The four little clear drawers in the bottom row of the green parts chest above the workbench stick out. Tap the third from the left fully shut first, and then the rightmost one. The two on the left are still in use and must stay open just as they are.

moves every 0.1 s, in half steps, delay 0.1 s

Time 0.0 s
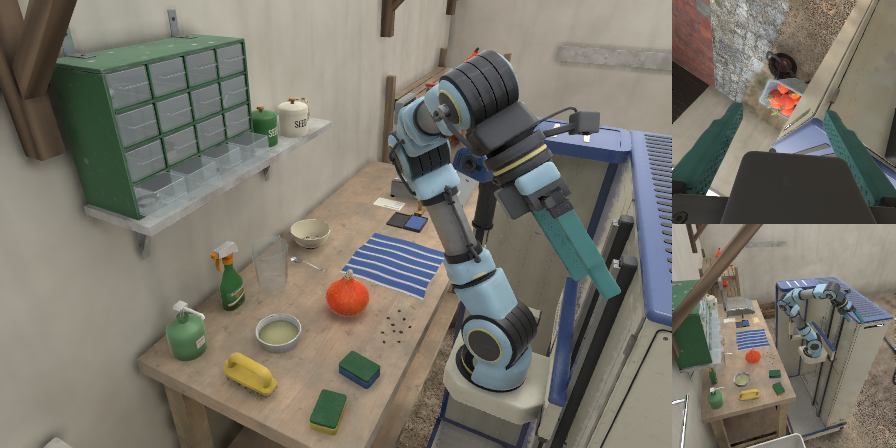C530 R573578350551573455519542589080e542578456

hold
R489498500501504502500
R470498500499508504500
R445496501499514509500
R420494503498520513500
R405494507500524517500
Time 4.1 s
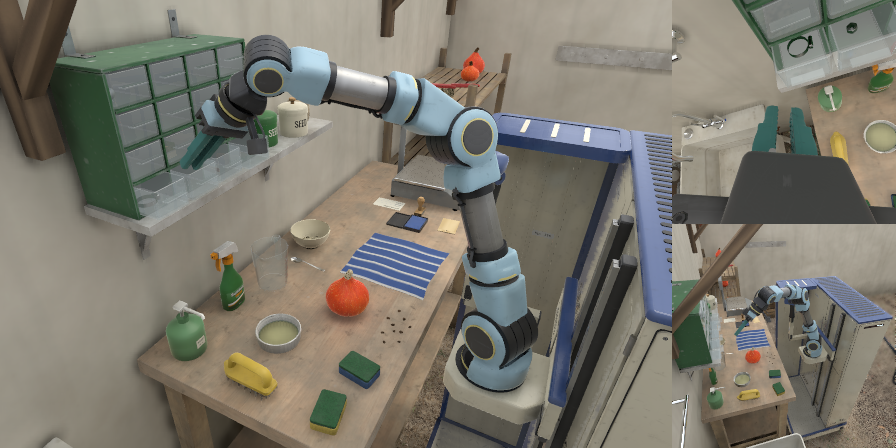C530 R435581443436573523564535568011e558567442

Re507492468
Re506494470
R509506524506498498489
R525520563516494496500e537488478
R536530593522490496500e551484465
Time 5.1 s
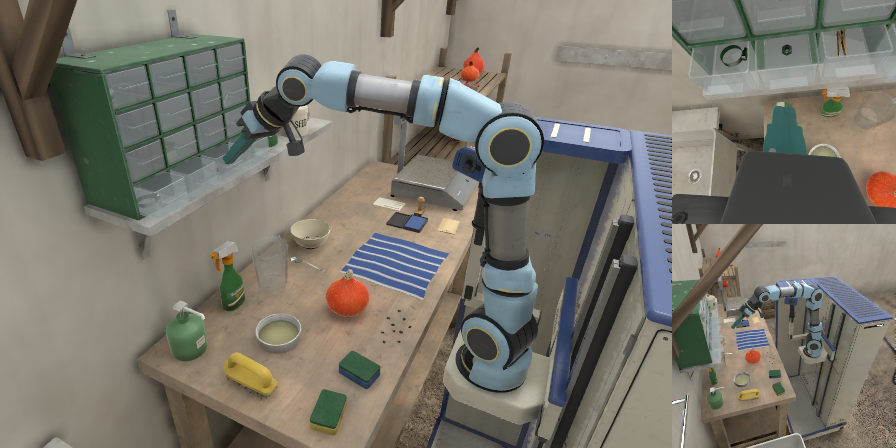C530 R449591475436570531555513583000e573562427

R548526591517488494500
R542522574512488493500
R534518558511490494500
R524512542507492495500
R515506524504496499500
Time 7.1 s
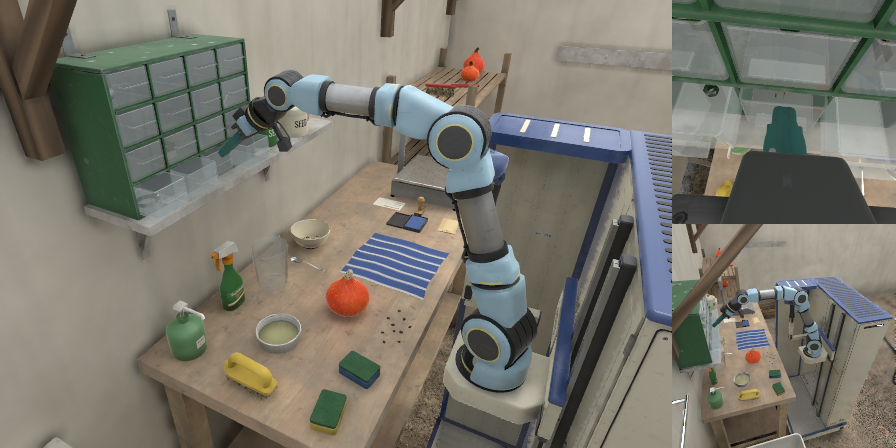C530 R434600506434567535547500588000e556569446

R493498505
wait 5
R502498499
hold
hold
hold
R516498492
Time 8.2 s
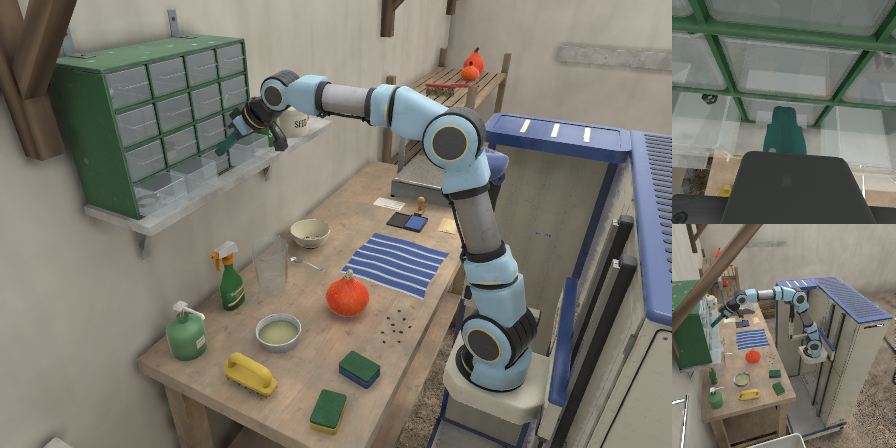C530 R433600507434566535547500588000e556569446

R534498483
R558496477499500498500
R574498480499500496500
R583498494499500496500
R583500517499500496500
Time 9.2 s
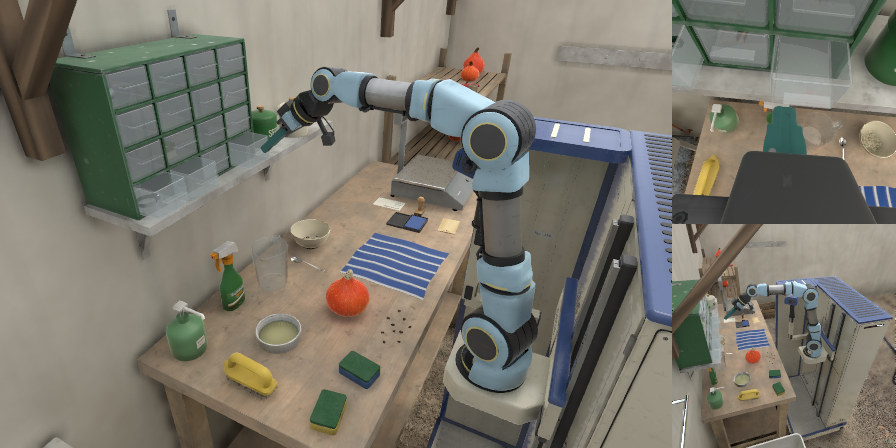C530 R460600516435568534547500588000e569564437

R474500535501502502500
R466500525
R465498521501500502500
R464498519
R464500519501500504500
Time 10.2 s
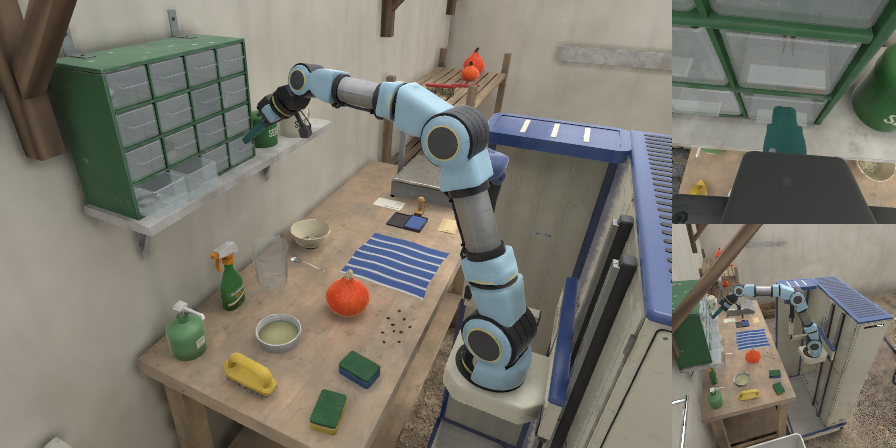C530 R445600528434567535547500588000e555570449

hold
hold
R516496492500500500516
R534492483499500498540
R554488472
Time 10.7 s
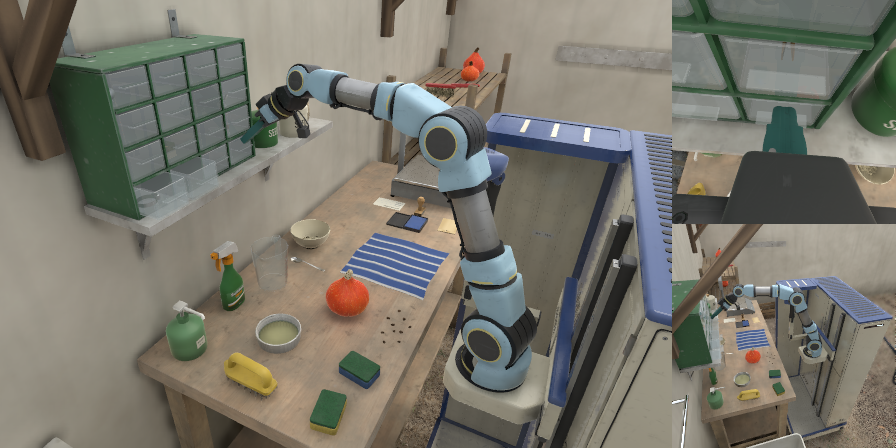C530 R446599527434566535547500588007e558569447

R566488465497500497540
R572486459496500495540
R573486461498500494540
R566488464499500496540
R555490470499500496532
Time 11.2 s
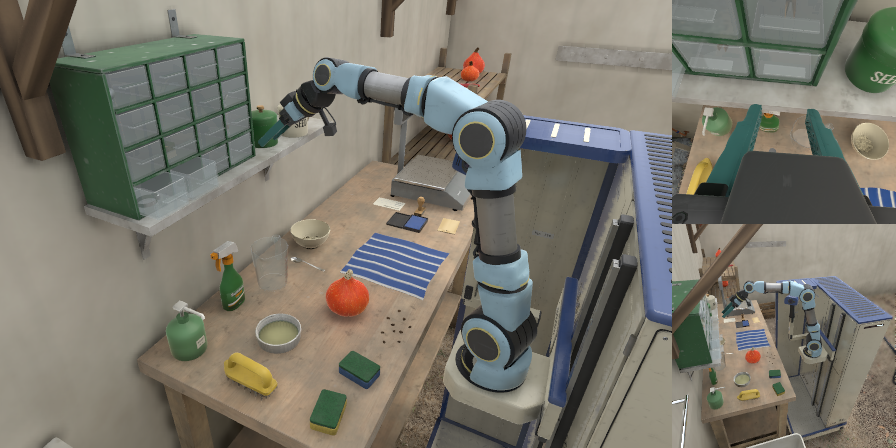C530 R464596518436569534547500588052e572563434

R539492478
R525494487497500499500
R513498495
hold
hold
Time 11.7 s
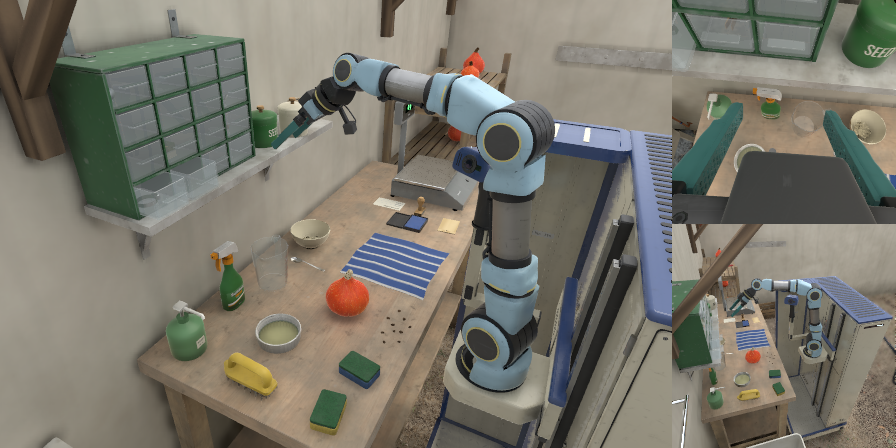C530 R472595514437570533547500588080e576562430

hold
hold
hold
hold
hold
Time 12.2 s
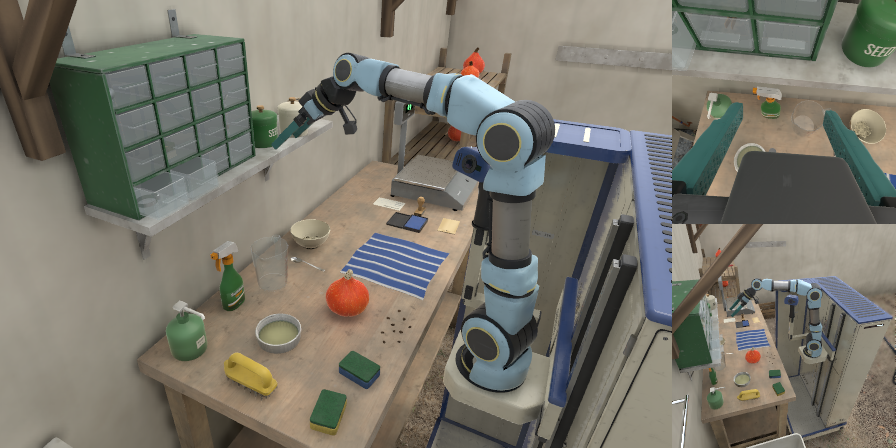C530 R472595514437570533547500588080e576562430

hold
hold
hold
hold
hold
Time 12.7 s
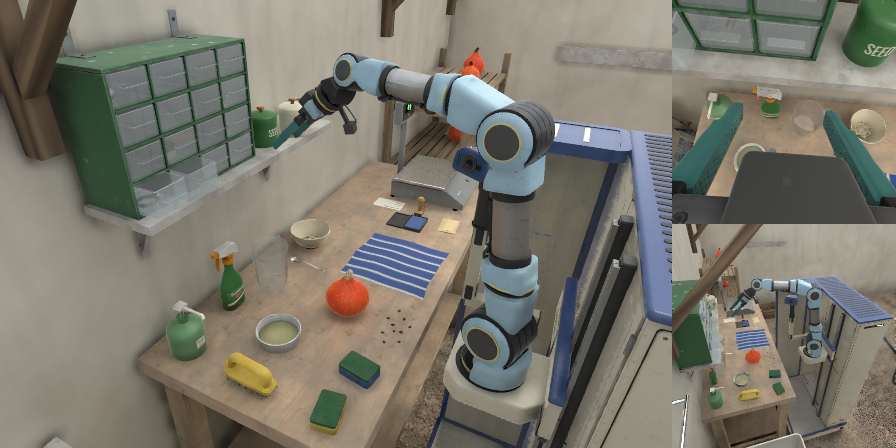C530 R472595514437570533547500588080e576562430

done
